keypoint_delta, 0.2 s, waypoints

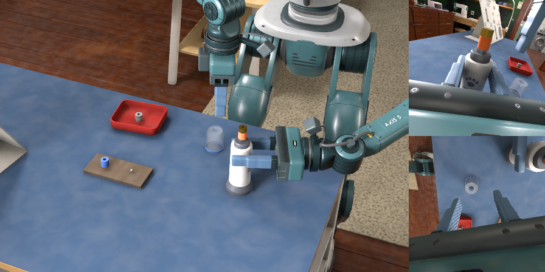R 44 780 1117, -1 100 -1, 0 -1 -100, 58. L 77 822 1007, -100 0 2, 2 0 100, 40. Camera 913, 1 61 79, 100 -2 0

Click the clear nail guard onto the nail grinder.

R494538515489499499511500501 L500500499499500462500500541
